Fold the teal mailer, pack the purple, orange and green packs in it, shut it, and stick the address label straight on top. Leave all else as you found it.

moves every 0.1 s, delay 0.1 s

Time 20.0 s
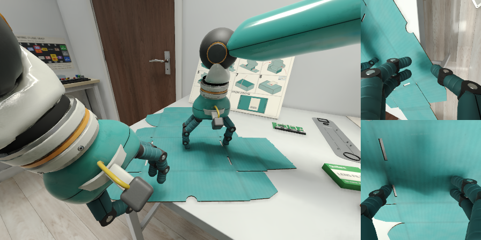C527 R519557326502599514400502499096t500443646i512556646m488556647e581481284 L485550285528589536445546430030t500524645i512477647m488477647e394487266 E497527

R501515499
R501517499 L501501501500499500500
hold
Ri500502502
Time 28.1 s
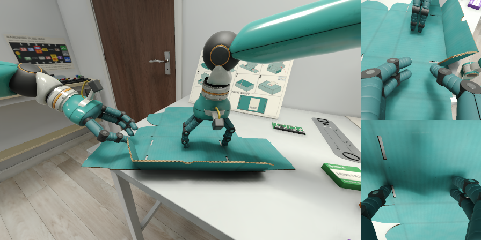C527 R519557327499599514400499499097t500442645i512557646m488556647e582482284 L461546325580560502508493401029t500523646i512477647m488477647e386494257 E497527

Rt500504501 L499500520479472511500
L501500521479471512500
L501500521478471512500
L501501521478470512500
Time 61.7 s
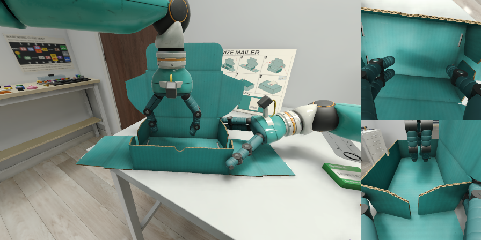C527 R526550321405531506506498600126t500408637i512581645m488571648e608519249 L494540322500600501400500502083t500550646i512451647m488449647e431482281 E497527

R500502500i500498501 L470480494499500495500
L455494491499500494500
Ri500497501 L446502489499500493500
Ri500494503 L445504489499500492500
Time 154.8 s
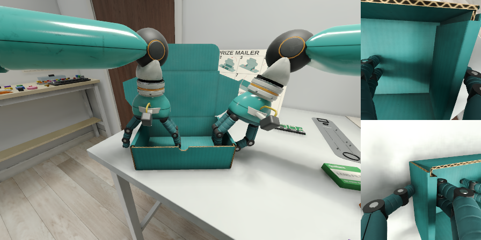C527 R528554315464593499407464499008t500484644i512509644m488509644e606496268 L479556323493600501400493499126t500573645i512428646m488429647e424493277 E497527

Rt500527486m500487495 Li500505502
Rt500528485i500488494m500487494 Lm500500501
Rt500529484i500487494m500486494
Rm500486493
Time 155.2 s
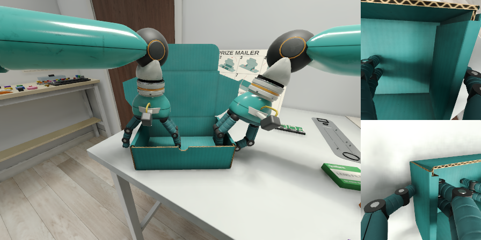C527 R529554315464593499407464499005t500485644i512508644m488507644e606496268 L479556323493600501400493499126t500573645i512428646m488429647e424493277 E497527

R496497501500500500500t500525487i500489495m500488495 Li500505502m500499500
R496498501500500498500t500521490i500492497m500492496
R496499501500499495500t500519492i500495498m500494498
R495501501500499493500t500517493i500496498m500495498
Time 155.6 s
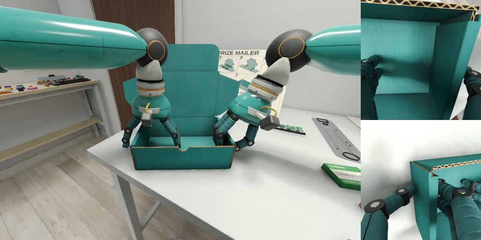C527 R529554315465594500406465499005t500485644i512508644m488507644e605496268 L479556323493600502400493499126t500573645i512428647m488428647e424493277 E497527

R495503501500500492500t500516493i500497498m500496498
R495504501500500491500t500515494i500498499m500497499 Lm500500499
R496505501500500491500t500514494m500498499
R496507501500500491500
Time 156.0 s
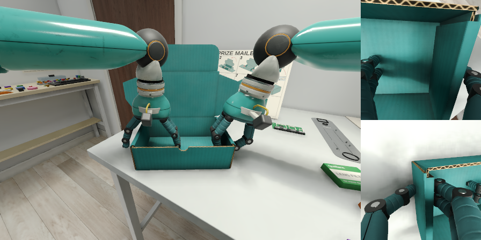C527 R528555316477597500403477499006t500485645i512508644m488508644e601494272 L479556323493600502400493499126t500573645i512428647m488428647e424493278 E497527

R496507501500500492500t500512495i500499500m500498499
R495507501500500493500
R495507501500500495500i500498499
hold
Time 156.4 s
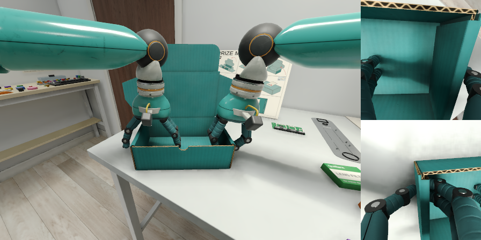C527 R528555316489599500401489499005t500487644i512509645m488509644e596493275 L479556323493600501400493499126t500573645i512428646m488428646e424493278 E497527

R496506501t500510496 Li500505503
Lm500499501
hold
Rt500506499i500499500m500499500 Lm500500501
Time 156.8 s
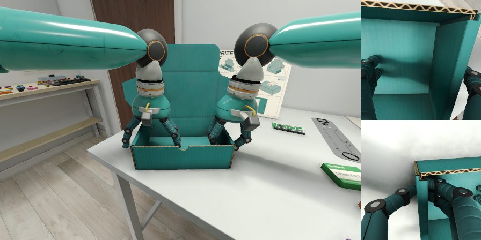C527 R528556316491600501400491499005t500487643i512509644m488509644e595492276 L479556323493600500400493499126t500573645i512428647m488427646e424493278 E497527

Rt500501500i500500501m500499500
Rt500499500i500502500m500501500
Rt500498499i500503500m500503500 Lm500501500
Rt500499499i500505500m500505500 Li500506502
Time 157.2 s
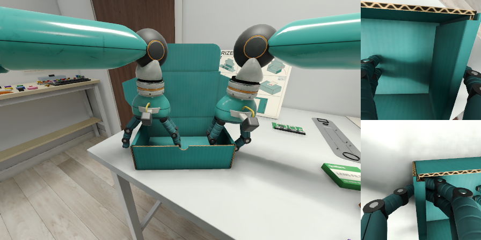C527 R528556316491600500400491499010t500483645i512510645m488509644e595493276 L479556323493600500400493499126t500573645i512428647m488427647e424493278 E497527

Rt500499499i500505500m500505500
hold
Li500506502
R501500501 Lm500501500
R502494501499500501500
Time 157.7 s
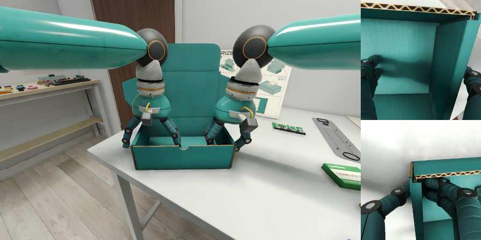C527 R527556316491600500400491499017t500480644i512515645m488514644e595493276 L479556323493600501400493499126t500573645i512428647m488427647e424493278 E497527

R504483502499500503500 Li500506502
R506470503500500506500e514483496 Lm500502500
R508464503500500506500i500502500m500503500
R509467502499500504500t500499501i500504501m500505501
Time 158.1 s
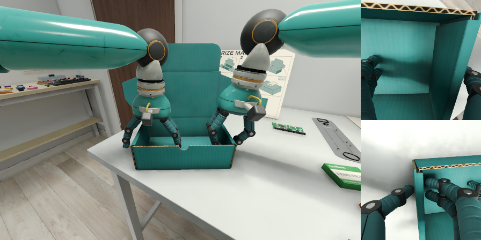C527 R529549316486599500401486499017t500481644i512515645m488514645e598489275 L479556323493600501400493499126t500573645i512428646m488427646e424493278 E497527

R510479502i500505502m500505502 Lm500502501
R511492502t500498502m500504502
R510500502
R506502501
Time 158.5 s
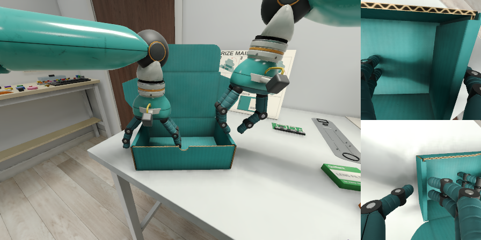C527 R533538316482598500402482499023t500479645i512519646m488519646e603484273 L479557323493600501400493499126t500573645i512428646m488428646e425493277 E497527

Rt500499500i500501500m500501500
hold
hold
R501505502500500499500 Li500507503m500502502
R501509503500500498500
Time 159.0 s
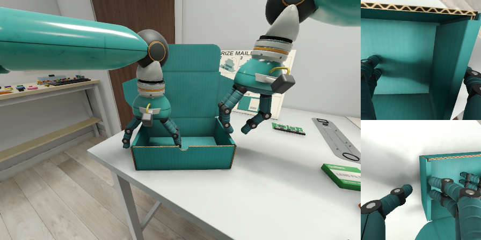C527 R534539316483599500401483499026t500478645i512521647m488521647e604484273 L479557323493600501400493499126t500573645i512428646m488428646e424493277 E497527

R500510503
R500509502
R500510501
R501513501m500502501 Li500507503
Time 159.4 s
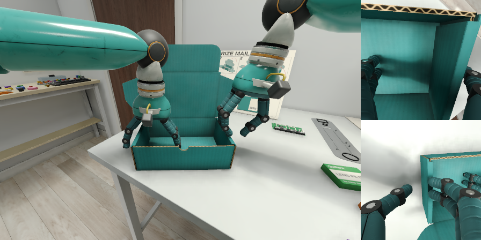C527 R534541317484599500401484499025t500478645i512520646m488520646e603485273 L479557323493600501400493499126t500573645i512428647m488428647e424493278 E497527

R501515501i500502501
R502516501i500502502
Rm500503502
R503516501i500503503
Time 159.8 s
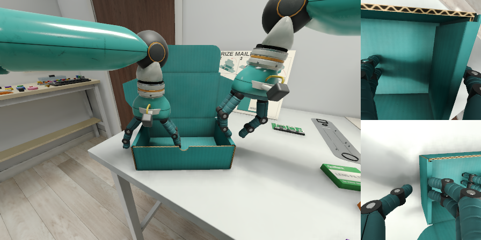C527 R533542317482598501402482498024t500478645i512519645m488519645e603486273 L479557323493600501400493498126t500573645i512427647m488427647e425493278 E497527

Rm500504503 Lm500503500
Ri500504504
R503514501t500495500i500510504m500511503 L500514499t500495500i500508501m500505500
R503508501t500486500i500521504m500521503 L499508499t500487500i500513500m500512500
R502499501t500479500i500533502m500533501 L498500499m500513500
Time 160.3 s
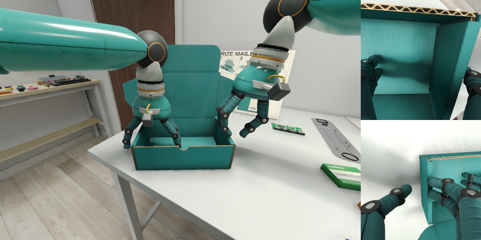C527 R534541317482598500402482499029t500475645i512521645m488521645e603486273 L480557323493600501400493498124t500570645i512428646m488429646e424493278 E497527

R501486499500502499500t500481500i500538500m500532500 L496487499t500491500i500514501m500514501
R502473496500506500500i500519499m500512499 L495475499t500494500i500515501m500515501e503480505
R508478488499515499500t500494500i500500499m500499499 L497467499t500495500i500513500m500514500
R513492481498523499500i500492500m500494500 L496468498t500496500i500512500m500513500
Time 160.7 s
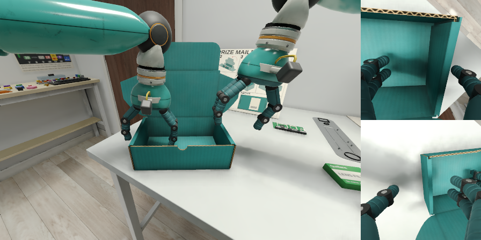C527 R535533315483599501402483506081t500455646i512554647m488551647e605482272 L478548322488599501401488498096t500557646i512444647m488445646e424489279 E497527

R516499478497526499500i500493500m500496500 L495463499t500496500i500512500m500513500
R516499478496527499500 L490458499499500500500t500494500i500511500m500506500
R515499477496528498500e517492486 L478461496499500496500t500492500i500505500m500505500
R515500476496528498500i500499500 L467469493499500491500t500490500i500504500m500504500
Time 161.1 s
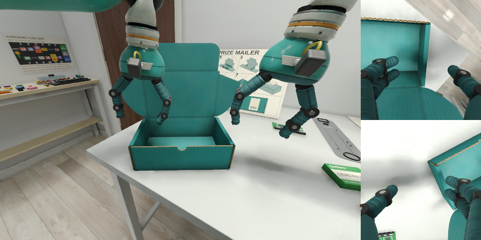C527 R542531305486599504411486544076t500453646i512547647m488546647e612480266 L474531321488599501401488498077t500552646i512458646m488457646e421480279 E497527

R515499477497528499500 L459475490499500488500t500490500
R515499477497529499500 L456477490499500487500t500495500i500507500m500507500
R516499477496528499500 L458480490499500487500t500501500i500501500m500501500
R516499478496528498500 L462483491499500488500t500496500i500503500m500502500
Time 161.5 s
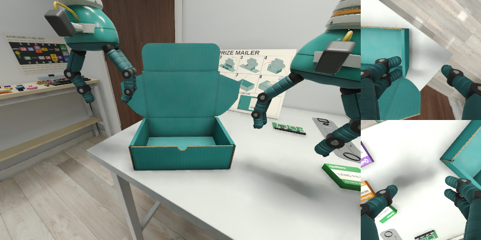C527 R548530295490599506437489577076t500453646i512546647m488546647e620476259 L457518317506600501400506499063t500542646i512462646m488463646e401476272 E497527

R516499478496528498500 L471488493500500491500t500498500i500498500m500498500
R516499478496528499500 L482493496500500495500
R516499478497528499500 L492498498499500498500
R516499478497528498500
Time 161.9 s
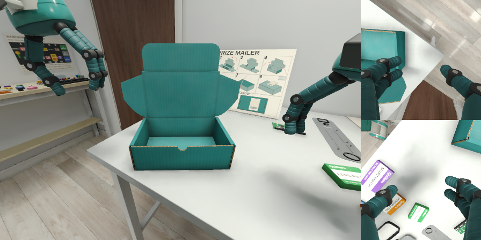C527 R556529285494600505474494596076t500453646i512546647m488546647e626472252 L447513315517599501401517499062t500540646i512462646m488462646e387475262 E497527

R516498478496528498500
R515498478496528499500
R515498478497528499500
R515498479497526498500
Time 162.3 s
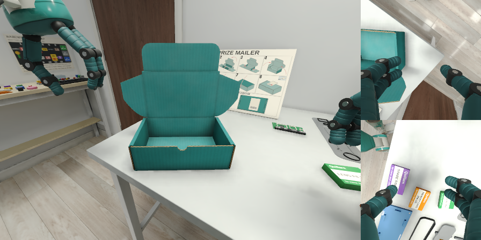C527 R562528276498600502516498599076t500453646i512546647m488546647e630467244 L447513315517598501402517499062t500540646i512461646m488461646e387475262 E497527

R511499484498519499500
R506500491498512500500
R503500496499506500500
hold
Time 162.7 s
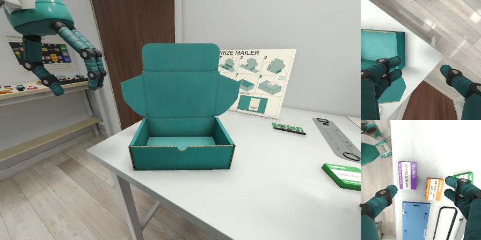C527 R566527270500600500540500591076t500453646i512546647m488546647e633463238 L447513315517599500401517499062t500540646i512461646m488461646e387475262 E497527

hold
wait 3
R500500499 L500500500
hold
hold
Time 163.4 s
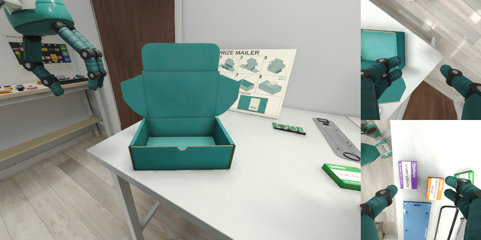C527 R566527269500600500541500591076t500453646i512546647m488546647e633462237 L447513315517599500401517499062t500540646i512461646m488461646e387475262 E497527

hold
B499500500
B492502496
L500500500 B480506491
R500499497 B473508489
B477507491
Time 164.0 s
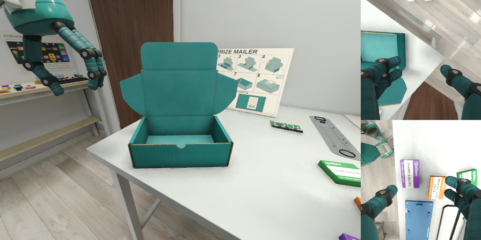C527 R566527269500600500541500591076t500453646i512546647m488546647e633462236 L447513315517599500401517498062t500540646i512461646m488461646e387475261 E497527

hold
hold
hold
hold
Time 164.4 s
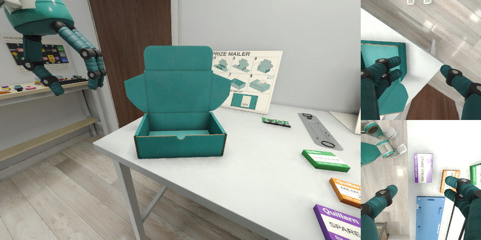C527 R566527269500600501541500591076t500453646i512546647m488546647e633462237 L447513315517599501401517499062t500540646i512461646m488461646e387475263 E497527

hold
hold
hold
hold
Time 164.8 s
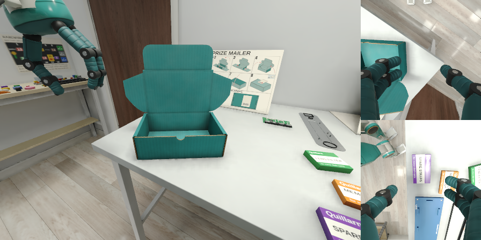C527 R566526269500600501541500591076t500453646i512546647m488546647e633462237 L447513315517599501401517499062t500540646i512461646m488461646e387475263 E497527

hold
hold
R500508499
R500519500
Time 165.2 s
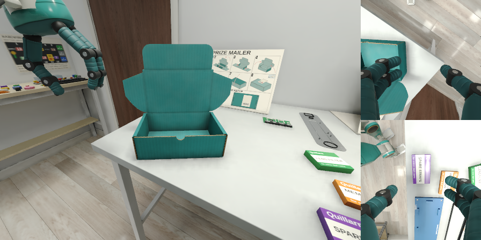C527 R566527269500600500541500591076t500453646i512546647m488546647e633462237 L447513315517599500401517499062t500540646i512461646m488461646e387475262 E497527

R500533500
R499541500
R499536499
R500524500
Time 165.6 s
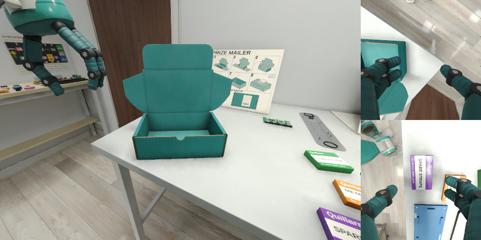C527 R566539269500600500541500591076t500453646i512546647m488546647e633470238 L447513315517599500401517499062t500540646i512461646m488461646e387475262 E497527

R500512500
hold
hold
hold
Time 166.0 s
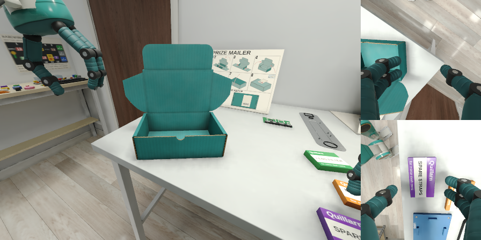C527 R566546269500600500541500591076t500453646i512546647m488546647e633474239 L447513315517599500401517499062t500540646i512461646m488461646e387475262 E497527

hold
hold
R500499500
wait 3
R501506501500501500500t500502500i500498500m500498500
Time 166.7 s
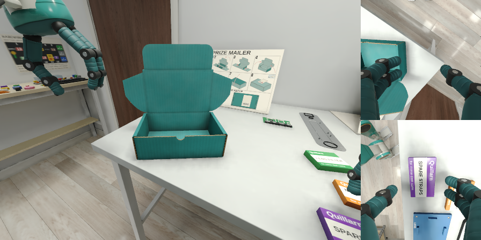C527 R566546269500600500541500591076t500453646i512546647m488546647e633474239 L447513315517599500401517499062t500540646i512461646m488461646e387475262 E497527

R502512502500502500500t500512499i500491499m500491499
R503516502500502500500t500502500i500498500m500498500
R502518502500502500500t500514498i500488499m500488499
R501518501t500496500i500502500m500501500
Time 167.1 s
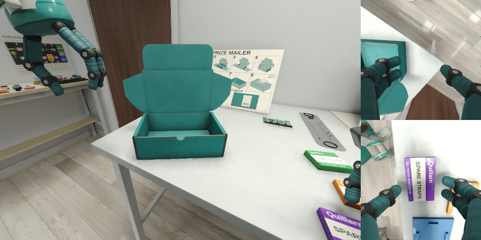C527 R567551270500600500543500590065t500459645i512541647m488542646e633476239 L447513315517599500401517499062t500540646i512461646m488461646e387475262 E497527

R500517500t500496500i500502500m500502500
R500515500
R500512500
hold
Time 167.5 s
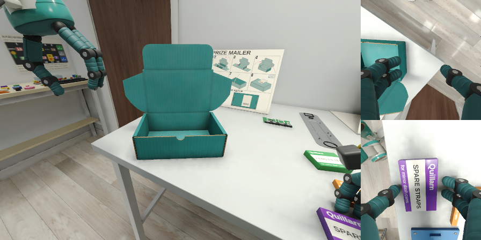C527 R567558270500600500544500590068t500457645i512542647m488542646e632481239 L447513315517599500401517499062t500540646i512461646m488461646e387475262 E497527

R500503499
Ri500502500
Rm500502501
Rt500504501i500496501m500496501
R500502499t500505500i500495500m500495500
R500501499
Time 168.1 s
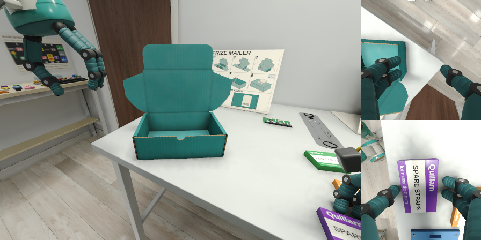C527 R567558270500600501544499590068t500457645i512542646m488541646e632481239 L447513315517599500401517499062t500540646i512461646m488461646e387475262 E497527

R500501499t500505500i500495500m500495500
Rt500505500i500495500m500495500
Rt500505500i500495500
Rt500505500i500495500m500495500
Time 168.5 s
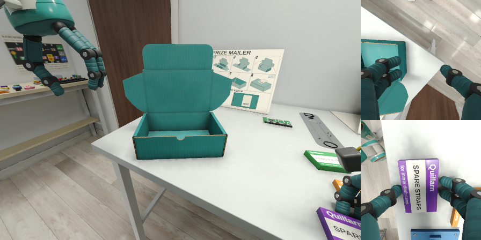C527 R567558270500600501544499590058t500462645i512537646m488537646e632481239 L447513315517599500401517499062t500540646i512461646m488461646e387475262 E497527

Rt500505500i500495500m500495500
R500501499t500499500i500501500
Rt500503499i500498500m500499500
R500500499t500507499i500495500m500496500
R500498499t500512498i500492499m500493499
